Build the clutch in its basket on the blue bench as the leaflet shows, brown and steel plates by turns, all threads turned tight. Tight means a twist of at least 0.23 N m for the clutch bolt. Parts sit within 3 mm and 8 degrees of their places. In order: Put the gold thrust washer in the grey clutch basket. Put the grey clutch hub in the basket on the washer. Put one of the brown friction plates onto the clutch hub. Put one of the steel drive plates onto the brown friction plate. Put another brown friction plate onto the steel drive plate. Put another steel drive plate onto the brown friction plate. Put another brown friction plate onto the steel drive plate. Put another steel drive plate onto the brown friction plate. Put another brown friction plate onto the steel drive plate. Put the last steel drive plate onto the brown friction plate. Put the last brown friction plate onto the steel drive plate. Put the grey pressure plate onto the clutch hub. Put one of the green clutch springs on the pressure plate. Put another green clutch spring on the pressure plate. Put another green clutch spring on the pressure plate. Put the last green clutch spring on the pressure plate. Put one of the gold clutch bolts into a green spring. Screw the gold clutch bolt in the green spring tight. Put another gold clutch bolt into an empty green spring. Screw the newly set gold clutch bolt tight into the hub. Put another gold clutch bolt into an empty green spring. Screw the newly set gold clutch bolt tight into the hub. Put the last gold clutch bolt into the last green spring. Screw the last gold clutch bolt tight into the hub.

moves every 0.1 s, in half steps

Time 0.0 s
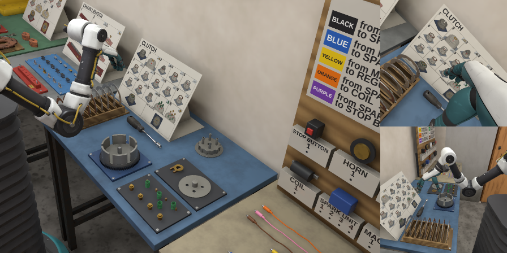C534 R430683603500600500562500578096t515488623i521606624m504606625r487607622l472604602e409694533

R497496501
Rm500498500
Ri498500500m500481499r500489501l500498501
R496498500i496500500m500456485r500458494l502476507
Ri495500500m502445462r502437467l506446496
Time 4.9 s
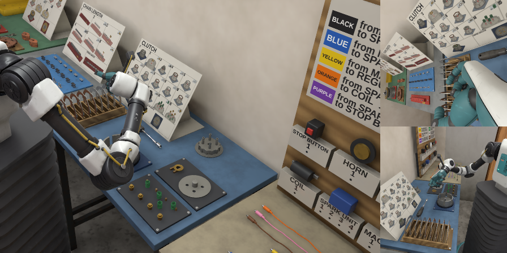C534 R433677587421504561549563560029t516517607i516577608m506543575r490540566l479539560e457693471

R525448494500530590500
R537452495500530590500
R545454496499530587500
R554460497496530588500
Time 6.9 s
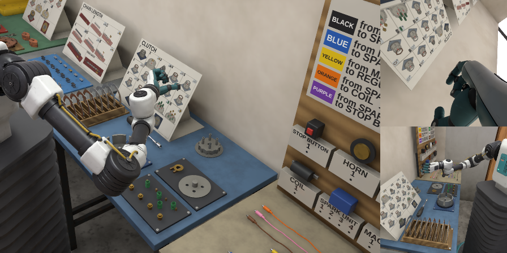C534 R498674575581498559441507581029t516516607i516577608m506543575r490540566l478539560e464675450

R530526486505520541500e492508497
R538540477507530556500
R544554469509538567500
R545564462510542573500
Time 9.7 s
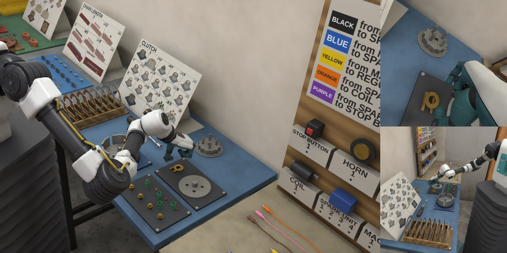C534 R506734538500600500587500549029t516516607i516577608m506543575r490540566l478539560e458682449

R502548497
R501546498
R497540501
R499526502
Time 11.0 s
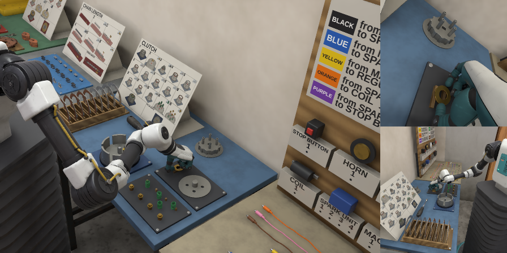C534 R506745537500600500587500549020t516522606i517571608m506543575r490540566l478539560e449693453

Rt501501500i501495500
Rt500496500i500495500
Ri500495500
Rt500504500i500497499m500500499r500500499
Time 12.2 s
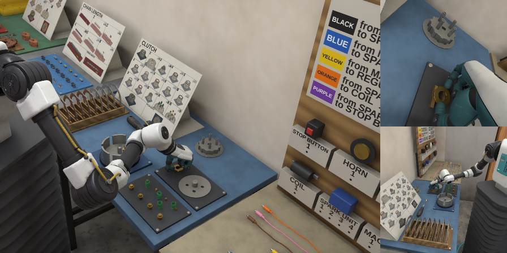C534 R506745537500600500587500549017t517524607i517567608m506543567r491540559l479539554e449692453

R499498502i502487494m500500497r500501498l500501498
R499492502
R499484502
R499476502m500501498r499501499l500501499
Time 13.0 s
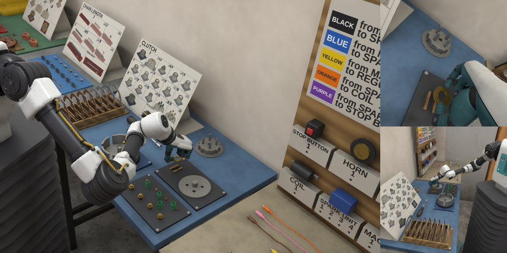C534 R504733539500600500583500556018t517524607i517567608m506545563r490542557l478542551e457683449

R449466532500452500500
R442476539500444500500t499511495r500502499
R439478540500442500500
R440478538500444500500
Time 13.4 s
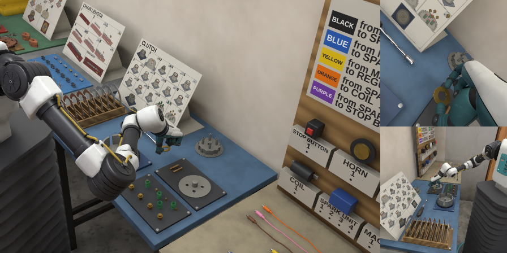C534 R492728546501600500555500584018t517524607i517567608m506545562r490543556l478542551e462675447

R441480536499444502500
R442482532499442502500
R438484527502442501500
R437488517502444501500
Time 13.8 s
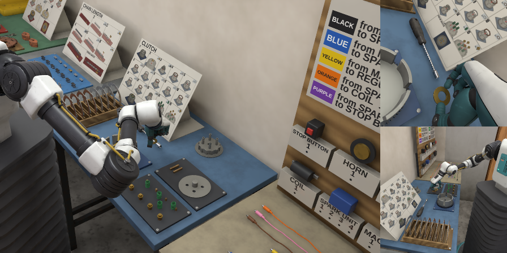C534 R480725551500600500516500599018t517524607i517567608m506545562r490543556l478542551e463674448

R436490511500444500500
R433494505500444500500
R432496499499444502500
R431498497499442502500
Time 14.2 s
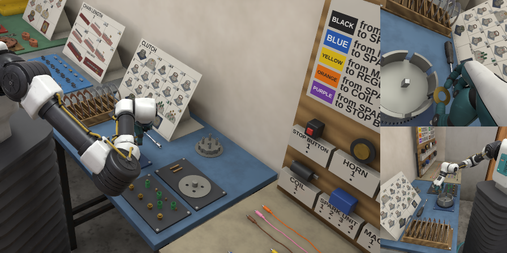C534 R466724551501600500475501597018t517524607i517567608m506545562r490543556l478542551e464674449

R431498497499442502500
R432498495499444502500
R437500495500448500500
R454512497500464500500
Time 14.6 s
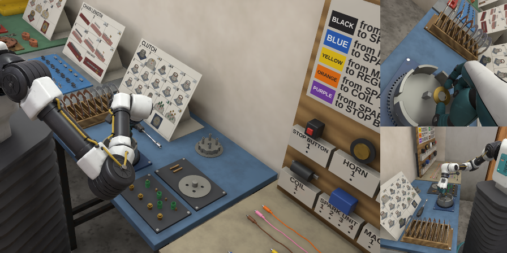C534 R453725550501600500440500580018t517524607i517567608m506545562r490543556l478542551e460682453

R474522500499480502500
R490516501
hold
hold
R499498502
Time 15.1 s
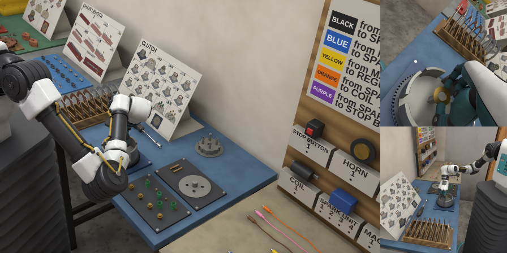C534 R451728550500600500436500577018t517524607i517567608m506545562r490543556l478542551e455688456

R499500502
R499508502
R499518502497500501500
R498524503496500502500
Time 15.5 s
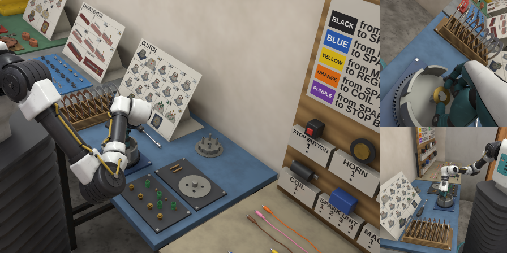C534 R451731550499600498436501577018t517524607i517567608m506545562r490543556l478542551e454690456

R498524503496500502500
R498518503
R499514502
R499510502
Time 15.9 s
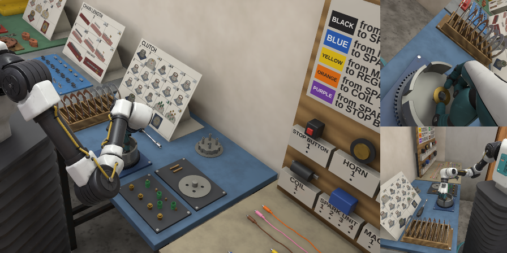C534 R451735550499600497436501577018t517524607i517567608m506545562r490543556l478542551e449695459

R499510502
R499512502
R499512502
R497508501
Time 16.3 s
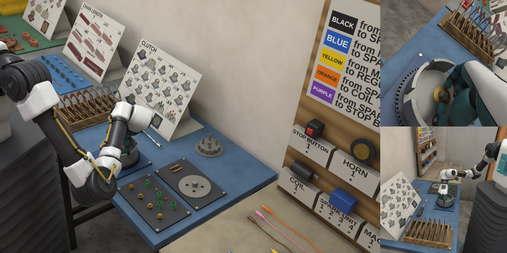C534 R451738550499600497436501577018t517524607i517567608m506545562r490543556l478542551e447697459

hold
hold
hold
Rt499506498i501494498
Rt501500500i500499500
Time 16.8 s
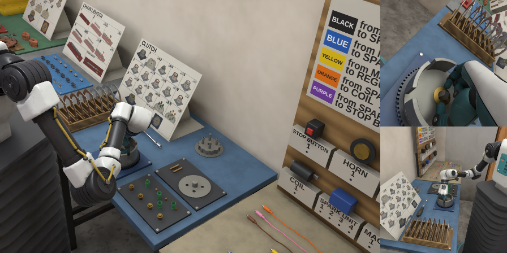C534 R451738550499600497436501577018t516524608i517567609m506545562r490543556l478542551e447697459

Rt500498500i500502500
Rt500495501i500504500
Rt499494499i499508499m500499503r500499502l500499501
Rt499497499m500499506r500496504l501497503
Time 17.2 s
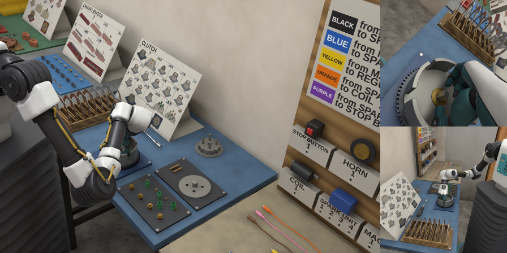C534 R451738550499600497436501577026t516518607i517573608m506545564r490543557l478541551e447697459

Rt500500499r500499505l500499504
Rm500500506r500499503l500499503
R499488502i500499500m500500506r500501504l500501504
R499472502i500499500m500499505r500500504l501499504
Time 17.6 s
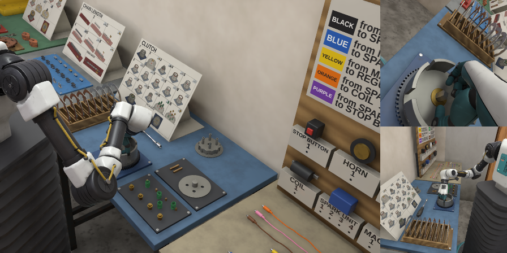C534 R451736550499600497436501577025t516519607i516575608m506544572r490541562l478540556e447696459

R499454502l501499504
R499440502m500500501r500500502
R517440504500506500500
R549456505500518500500r500499501
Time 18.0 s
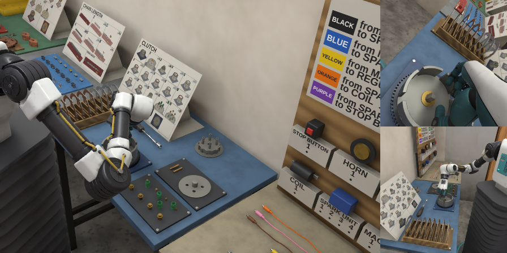C534 R454725550499600498439501579025t516519607i516574608m506544574r490541565l479539559e457687457

R581472507500526500500
R600482507500532500500r500499501
R608486509501534498500
R608490509501534498500
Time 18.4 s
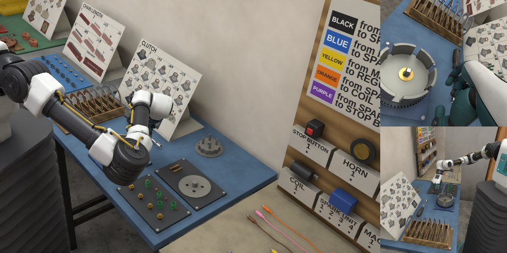C534 R475722551499600498458502591025t516519607i516574608m506544574r490540566l479539560e470668454

R607490514501534498500
R607490518501536498500
R607490525501536498500
R603492532501536498500
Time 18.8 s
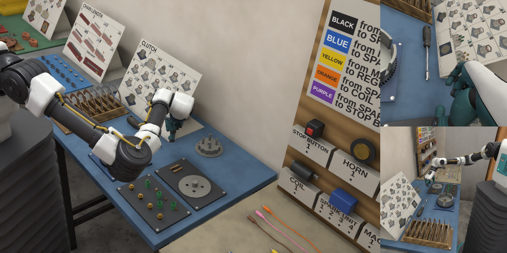C534 R498720555498600499483501599025t516519607i516574608m506544574r490540566l479539560e471670459

R599496539502536497500
R599498546500536496500
R595498551499534497500
R593496555499534497500
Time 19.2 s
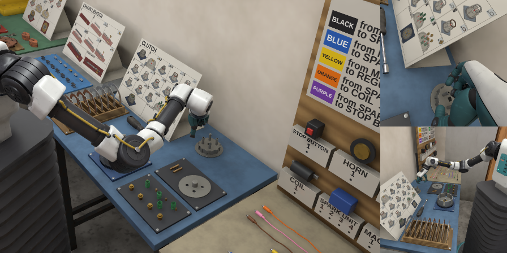C534 R520720565499600500509500600025t516519607i516574608m506544574r490540566l479539560e468682479

R592500553499534497500
R587508553500532496500
R562518540500524496500
R528530520499512497500
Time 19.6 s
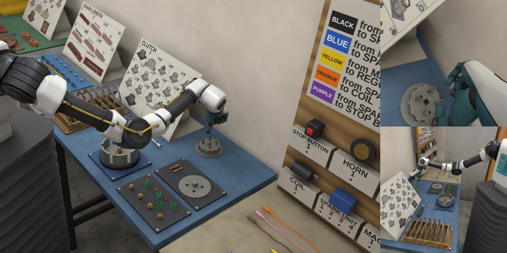C534 R536723575499600501529500596025t516519607i516574608m506544574r490540566l479539560e467681502

R504528505
R496514500
R494502498499500497500
R496496500
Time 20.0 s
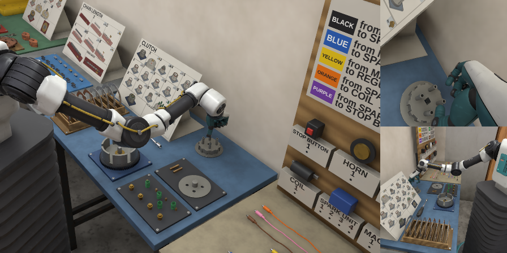C534 R536727575500600500530500596025t516519607i516574608m506544574r490540566l479539560e466681505

hold
hold
hold
R495494497
hold
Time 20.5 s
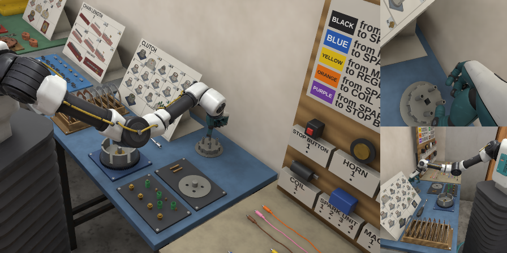C534 R536727575500600500529500596025t516519607i516574608m506544574r490540566l479539560e466682504

hold
R497496498
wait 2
Rt501498504i500504506m500500505
Rt501491512i501513514m499505522
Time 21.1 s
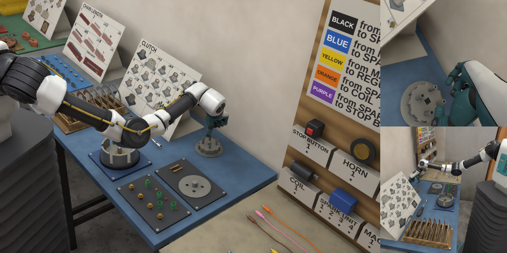C534 R536726575500600500529500596028t517518609i516577612m506543578r490540566l479539560e466682504

Rt502480516i503524516m499527543
Rt499474512i507522510m500552544
Rt499479504i506515502m501554526
Rt498490499i504506499m501533506
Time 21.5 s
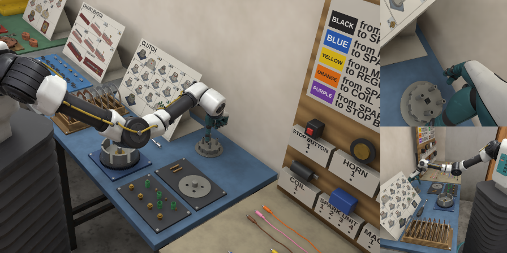C534 R536727574500600500529500596095t517491624i523604625m506597626r490540566l479539560e466682504

Rt498496499m501516499
hold
hold
hold
R497508498
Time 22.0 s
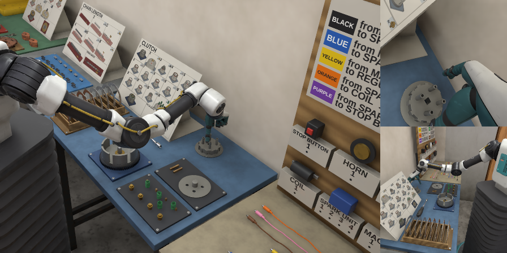C534 R536726574500600500529500596096t515488623i523603625m506606625r490540566l479539560e466682504

R497522498
R495536497
R495540497
R494544498
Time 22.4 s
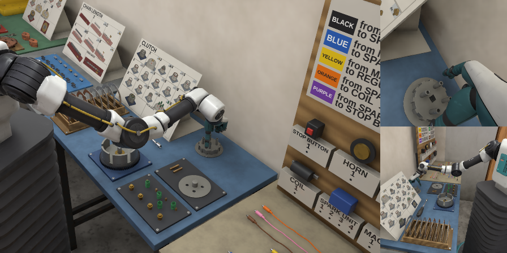C534 R536734574500600500529500596096t515488623i523603625m506606625r490540566l479539560e465683505

R496540500t500504501i500496500m500494500
R498530499i500496500
R498518499t500505501i501498500m500494500
R497508498t500508502i500502500m500498501
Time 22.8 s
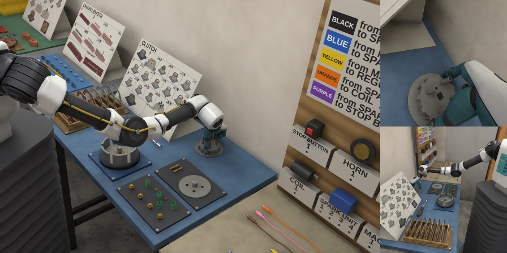C534 R536741574500600500529500596092t515492624i524597627m506600625r490540566l479539560e464683508

R495502497t500517503i500498501m500495501r500500497l500500498
Rt501525503i499493502m500491501l501500497
Rt501524502i499491502m500490500r500500497
Rt501525501i499489502m500492500r500500497l501501497
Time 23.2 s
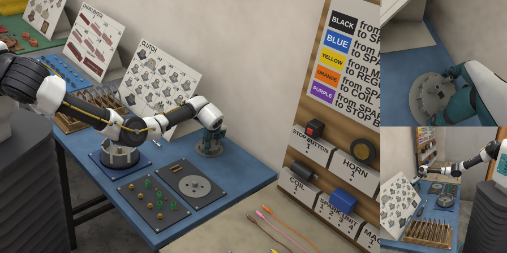C534 R536741574500600500529500596081t515501626i524598627m506596626r490540563l479539557e464683508

Rt501526500i498487502m500490500r500500497
Rr500500497l500500498
Rr500500497l500500498
Rl500500498
Rm501491499r500501497l500501498
Rt500520500i498492501m501493499r500500498
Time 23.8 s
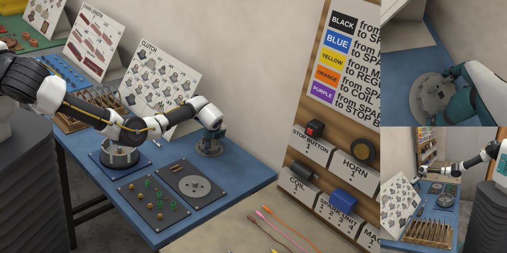C534 R536741574500600500529500596080t515501626i525596627m505595626r490541558l479540553e464683508

R496490500t500507501i499497501m500498500r500500501l500500501
R496480500t500499500i500501500m500501500
R497464501t500497500i500502500m500503501
R497448501t500496499m500505500
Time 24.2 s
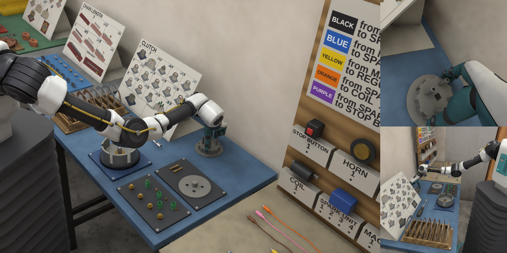C534 R536737575500600500529500596084t515498626i525597627m505597626r491541559l479540554e464683507

R495450497t500493499i500505499m501509500r500500502l500500502
R498454496t500492498i499507498m501508499r500499504
R498460499t500493498i499507498r500500504
R497466501r499500504l500500502
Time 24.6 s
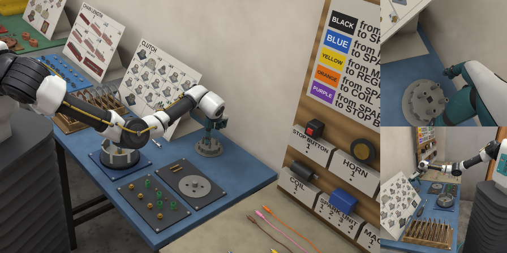C534 R536729574500600500530500596096t515490624i524604625m506606626r491540563l478540556e466682504

Ri500502499
R497490498t500499500r500500502l500500502
Rt500499500l500500502
hold
R497498498
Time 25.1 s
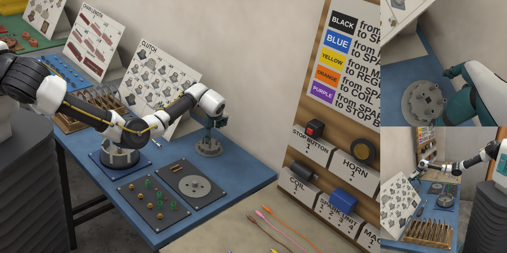C534 R536727574500600500529500596096t515488623i523601626m506606625r490540566l478540559e466682504

R496508500500502500500l501499501
R496522500
R496532500500502500500
R497538501500502500500
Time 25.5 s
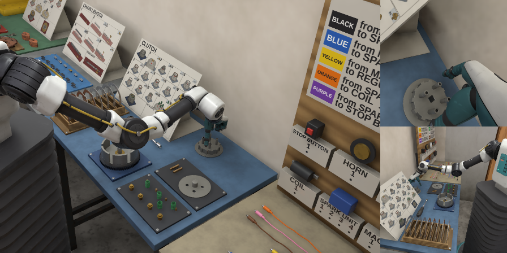C534 R536732574500600500531500595096t515488623i523601626m506606625r490540566l479539560e465683505

R497540501
R496538500t500504501i500498500m500495500
R497528498i500498500
R496516500t500505501m500495500
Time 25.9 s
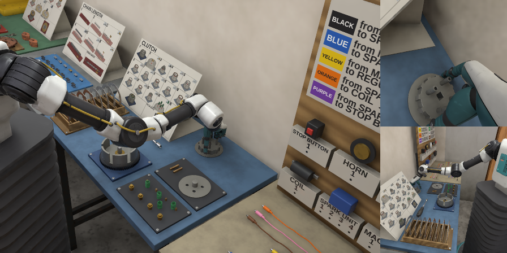C534 R536740574500600500531500595094t515491624i523598627m506602625r490540566l479539560e464683507

R497508498t500505501i500505499m501500500
Rt500513503i500501500m500496501r500500498l500500498
Rt500522503i500495501m500491501r500500497l500500497
Rt501530501i499488502m500486500
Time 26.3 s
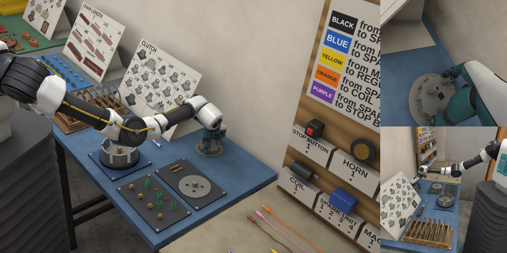C534 R536741574500600500531500595085t516498626i524598627m506597626r490540564l479539558e464683508

Rr500500497l501501497
Rt500527499i498489501m501490499r500500497
Rl501501498
Rt499527499r500500497l500500498
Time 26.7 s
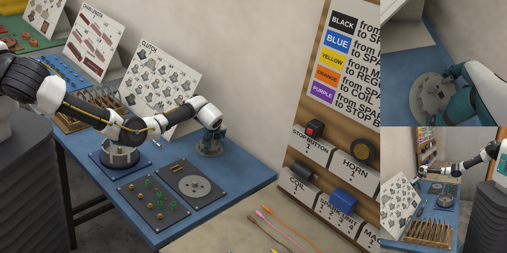C534 R536741574500600500531500595079t516500626i525595627m505594626r490541561l479540555e464683508

Rl500500498
hold
R496496500m501492500r499501497l500501498
R496482500
R494462498
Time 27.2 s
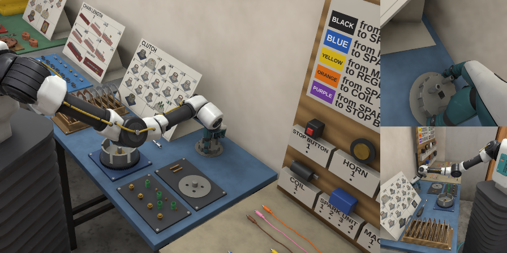C534 R536740574500600500531501595079t515502626i525596627m505596626r490542557l479541552e464683508

R489428495502496501500m502490500r500501498l500501499
R476406485501488498500
R451416469501474498500
R424444456500460500500
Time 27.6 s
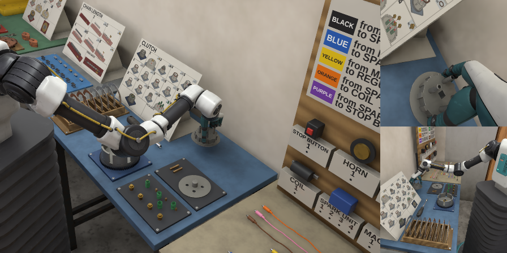C534 R529725570501600500519500598079t515502626i525596627m506596626r490543556l478542551e466684496

R409462449501450503500
R407470448501448503500
R408472451502450501500
R406474454500450500500t502525500i497488502
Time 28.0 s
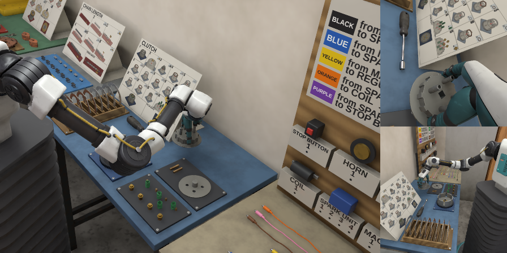C534 R510720560501600501482500598079t515502626i525596627m506596626r490543556l478542551e469680474

R404474458499448502500
R402478464501448503500
R401482470501450503500
R399486476499450502500
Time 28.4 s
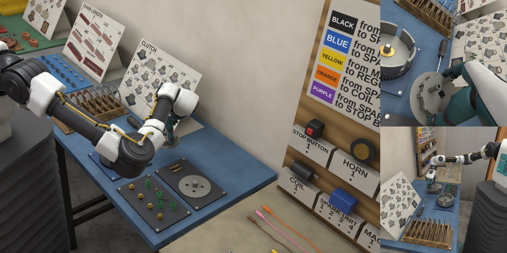C534 R490717552500600500448500586079t516503626i525597627m506596626r490543556l478542551e473668461

R396488484499450502500
R396490488501448503500
R396492493501450503500
R396494496502450501500
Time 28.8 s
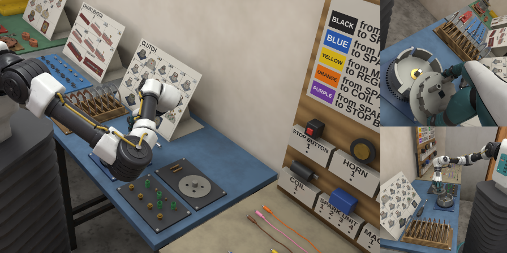C534 R469716550500600500421500561079t516503626i525597627m506596626r490543556l478542551e471671460

R398494497500450500500
R403496495500452500500
R431506497499468502500
R462516500499484502500t501524499i496487501m502488499
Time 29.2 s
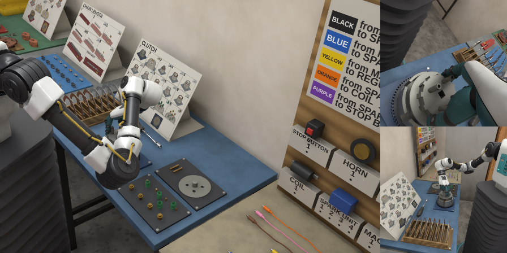C534 R452718549500600500407500537079t516503626i525597627m506596626r490543556l478542551e462687467

R487512501
hold
R499496502500500500500
hold
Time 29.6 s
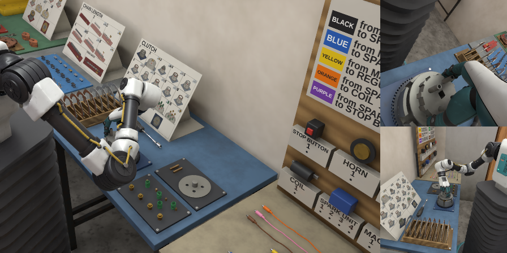C534 R451720549499600500406499535079t516502626i524596626m506596626r490543556l478542551e459690468

R497496501
R497504501506498499500
R500512500509496496500
R500514500508496495500
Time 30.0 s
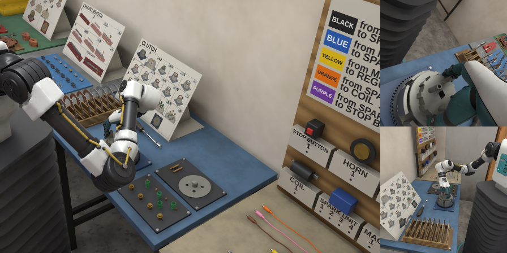C534 R452722549501600504406499534079t516502626i524596626m506596626r490543556l478542551e459690467

R500514500504498498500
R499512502
R497512501
R496512502
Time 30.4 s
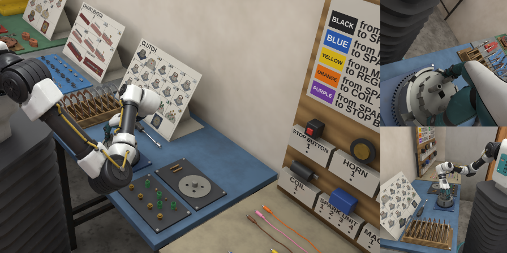C534 R452726549501600505406499533079t516502626i524596626m506596626r490543556l478542551e457691466

R497512501
R497512501
R497512501
R497510501t499525500i496488502
